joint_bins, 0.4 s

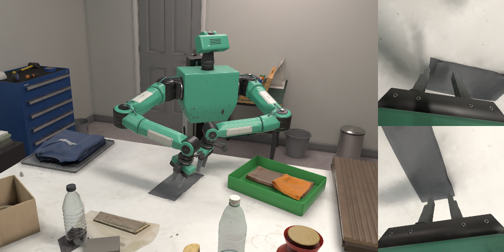R joints 83 43 -95 89 -94 100 -78, 591 -301 884, -25 -23 -94, 78 53 -33, 31. L joints 79 5 -95 97 -95 76 -39, 434 -140 863, -14 -16 -98, 75 -67 0, 50. Torso joints 622. Base. Camera 1968 -614 1687, -90 24 -35, 25 97 2

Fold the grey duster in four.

128 152 138 157 126 112 172 86 128 129 134 121 135 127 118 116 128 128 128 128
